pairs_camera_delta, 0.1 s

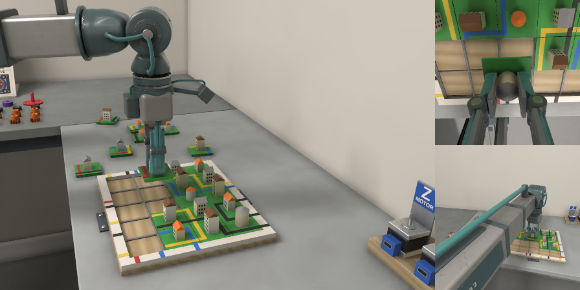R -111 31 735, -2 92 38, 37 36 -86, 22. Base. Camera 404, 2 -93 -38

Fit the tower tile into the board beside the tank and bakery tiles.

position x=+8 y=+32 z=+1 rotation rx=-0.3 ry=+0.1 rz=+0.0 grip=-22 | base forward=+0 left=+0 turn_left=+0.0
